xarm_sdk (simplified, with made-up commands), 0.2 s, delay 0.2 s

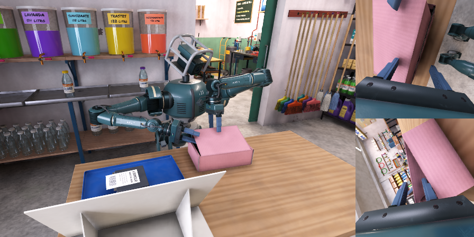R 424 -89 961, 50 84 -20, -30 -5 -95, 37. L 378 30 972, 26 -3 -96, -96 5 -27, 80. Base. Camera 1210 -424 1429, -87 27 -40, 30 95 0
right.set_servo_cartesian([424.4, -88.9, 960.7, -102.1, 13.4, -33.6])
right.set_gripper_position(289)
left.set_servo_cartesian([378.4, 30.2, 972.4, -164.6, -0.6, -93.2])
left.set_gripper_position(622)
base.move(0.0, 0.0, 0.0)

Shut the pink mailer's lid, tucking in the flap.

right.set_servo_cartesian([432.9, -121.4, 976.7, -102.7, 13.0, -34.2])
right.set_gripper_position(308)
left.set_servo_cartesian([378.8, 30.7, 971.5, -164.8, -0.5, -93.0])
left.set_gripper_position(621)
base.move(0.3, 0.0, 0.0)
